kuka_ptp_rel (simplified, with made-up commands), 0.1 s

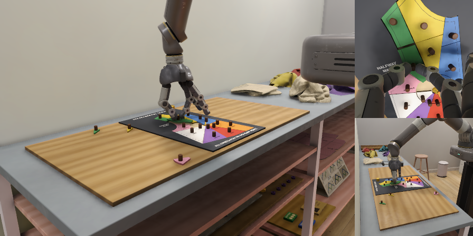R joints -29 62 -36 85 26 55 67, 677 47 49, -1 -4 -100, -21 -98 4, 6, tips 0 -17 175, 30 106 172, 0 12 178, -30 99 175. Torso joints 808. Base. Camera -153 671 315, 77 -58 -26, -60 -80 -3

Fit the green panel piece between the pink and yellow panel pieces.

GRIP(0.0)
